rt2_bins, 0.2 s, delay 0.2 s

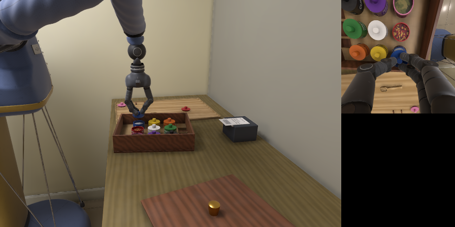R 568 -228 111, 0 0 -100, -97 24 0, 5, tips 0 -15 176, 15 14 178, -15 11 178. Base. Camera 386 -1275 475, 29 90 -34, 95 -30 1

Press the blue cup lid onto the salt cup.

0 128 128 115 128 128 128 254 128 128 128 128 128 128 128 128 128 128 128 128
